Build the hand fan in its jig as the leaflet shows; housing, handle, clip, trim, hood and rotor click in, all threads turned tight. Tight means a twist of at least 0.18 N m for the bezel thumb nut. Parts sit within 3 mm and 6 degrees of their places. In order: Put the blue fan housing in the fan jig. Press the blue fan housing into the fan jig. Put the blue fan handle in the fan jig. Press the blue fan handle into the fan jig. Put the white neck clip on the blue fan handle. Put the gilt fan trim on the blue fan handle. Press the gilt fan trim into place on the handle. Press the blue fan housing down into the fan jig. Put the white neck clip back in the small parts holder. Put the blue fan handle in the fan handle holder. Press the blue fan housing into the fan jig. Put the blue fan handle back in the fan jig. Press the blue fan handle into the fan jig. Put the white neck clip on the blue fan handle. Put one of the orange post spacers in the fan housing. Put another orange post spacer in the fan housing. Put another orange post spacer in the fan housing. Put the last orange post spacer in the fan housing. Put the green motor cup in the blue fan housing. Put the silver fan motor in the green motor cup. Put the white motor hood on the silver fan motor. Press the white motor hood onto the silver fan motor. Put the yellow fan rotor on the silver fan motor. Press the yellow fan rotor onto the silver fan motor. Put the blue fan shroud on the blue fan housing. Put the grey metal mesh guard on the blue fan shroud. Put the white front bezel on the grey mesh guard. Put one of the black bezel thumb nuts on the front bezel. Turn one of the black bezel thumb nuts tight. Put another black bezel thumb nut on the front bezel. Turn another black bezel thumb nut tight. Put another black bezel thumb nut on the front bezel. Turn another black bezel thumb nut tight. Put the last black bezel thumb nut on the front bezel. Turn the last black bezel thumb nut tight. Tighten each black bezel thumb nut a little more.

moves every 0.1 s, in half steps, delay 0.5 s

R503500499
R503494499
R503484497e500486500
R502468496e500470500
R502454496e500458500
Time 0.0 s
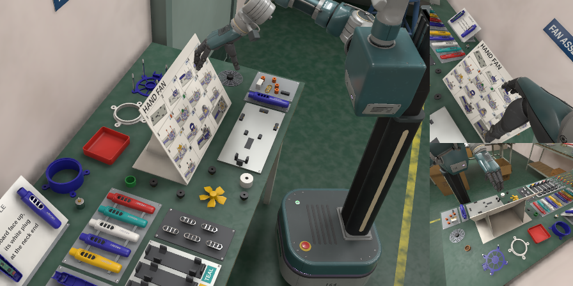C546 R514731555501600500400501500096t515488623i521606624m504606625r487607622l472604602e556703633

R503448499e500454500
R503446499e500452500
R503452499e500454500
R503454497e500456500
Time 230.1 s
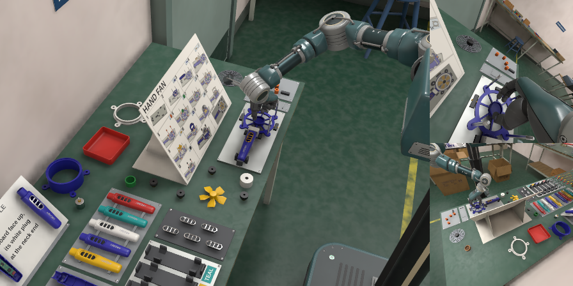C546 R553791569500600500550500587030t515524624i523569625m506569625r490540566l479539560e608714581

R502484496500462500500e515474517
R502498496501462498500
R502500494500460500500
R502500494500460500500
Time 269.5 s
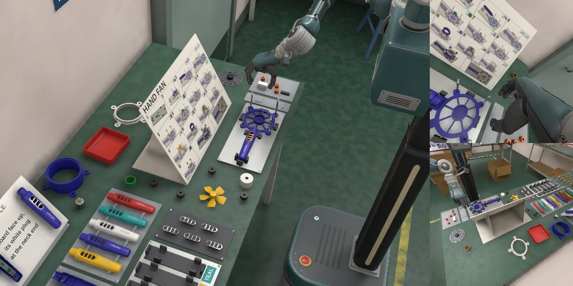C546 R554772584499600496408501539052t515513624i523579625m506580625r490540566l478540559e622698645

R479498391503496499500e420510412
R478518397
R484554424
R492580453
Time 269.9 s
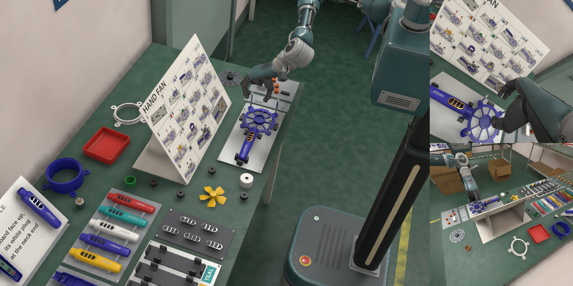C546 R549768562499600498407500537045t515517624i523576625m506578625r490540566l479539559e600700632

R497582481500498500500e496544472
R500568494
R501546498
R503528499
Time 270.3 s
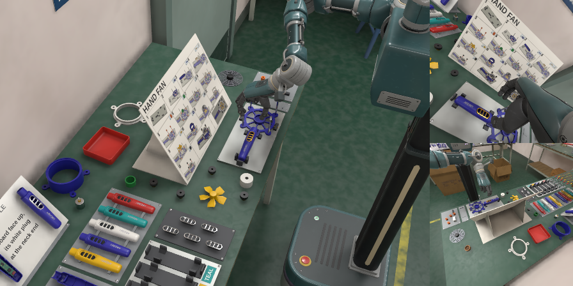C546 R544770540500600499406500535047t515516624i523578625m506577625r490540566l479539559e583703614

R501512498
hold
hold
hold
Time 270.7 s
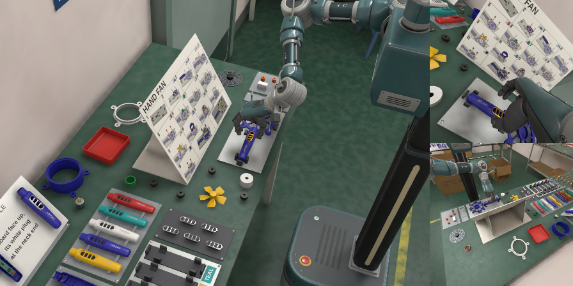C546 R543785537501600500406501535047t515516624i523578625m506577625r490540566l479539559e581713607

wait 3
R501514498500502500500
R501528498
R502536496
R502532496e500514489
R502524496502502501500
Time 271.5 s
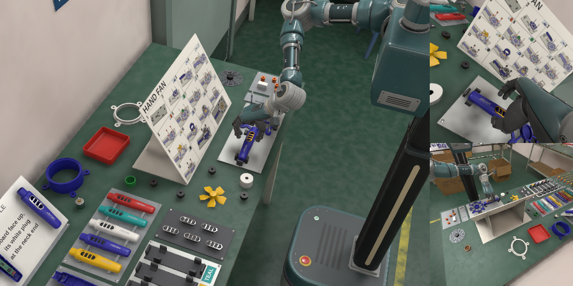C546 R543788537500600499406501534047t515516624i523578625m506577625r490540566l479539559e581715606

R502516496
R501510498
R501504498
hold
